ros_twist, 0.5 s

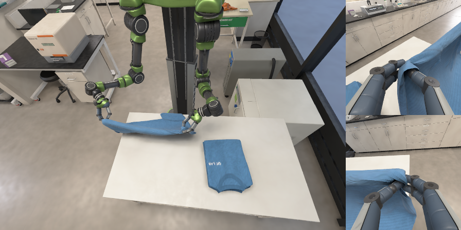R 601 -327 1100, 73 32 -60, 37 -93 -5, 0, tips 0 -9 145, 12 5 147, -12 4 146. L 515 219 1101, 77 -41 -49, -53 -84 -13, 0, tips 0 4 145, 12 -4 147, -12 -2 147. Base. Camera 949 372 1960, -50 -25 -83, -34 94 -8

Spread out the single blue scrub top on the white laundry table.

right_twist: {linear: {x: 0.000, y: 0.000, z: 0.000}, angular: {x: 0.00, y: 0.00, z: 0.00}}
right_gripper: {position: 0.000}
right_thumb: {thumb_x: 0.000, thumb_y: 0.000, thumb_z: 0.000}
right_index: {index_x: 0.000, index_y: 0.000, index_z: 0.000}
right_middle: {middle_x: 0.000, middle_y: 0.000, middle_z: 0.000}
left_twist: {linear: {x: 0.000, y: 0.000, z: 0.000}, angular: {x: 0.00, y: 0.00, z: 0.00}}
left_gripper: {position: 0.000}
left_thumb: {thumb_x: 0.000, thumb_y: 0.000, thumb_z: 0.000}
left_index: {index_x: 0.000, index_y: 0.000, index_z: 0.000}
left_middle: {middle_x: 0.000, middle_y: 0.000, middle_z: 0.000}
cmd_vel: {linear: {x: 0.132, y: 0.000}, angular: {z: 0.000}}
